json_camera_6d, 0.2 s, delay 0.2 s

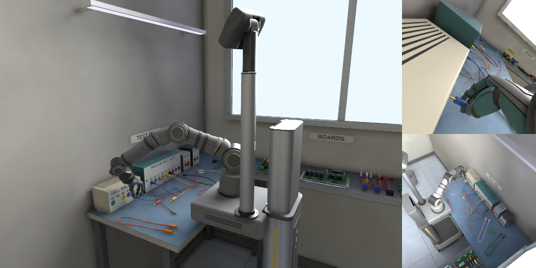R -324 306 1285, -11 96 27, 71 -12 69, 6, tips 10 31 105, 20 48 106, 4 50 105. Base. Camera 625, -2 -98 -22
{"arm": {"position": [-0.324, 0.306, 1.285], "rotation": [-0.694, -0.269, 0.667, 0.711, -0.116, 0.693], "gripper": 0.006, "thumb": [0.010, 0.031, 0.105], "index": [0.020, 0.048, 0.106], "middle": [0.004, 0.050, 0.105]}, "base": [0.000, 0.000, 0.000]}

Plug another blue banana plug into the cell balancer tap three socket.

{"arm": {"position": [-0.332, 0.306, 1.287], "rotation": [-0.701, -0.407, 0.586, 0.677, -0.124, 0.725], "gripper": 0.000, "thumb": [0.015, 0.053, 0.095], "index": [0.017, 0.032, 0.100], "middle": [0.004, 0.044, 0.103]}, "base": [0.000, 0.000, 0.000]}
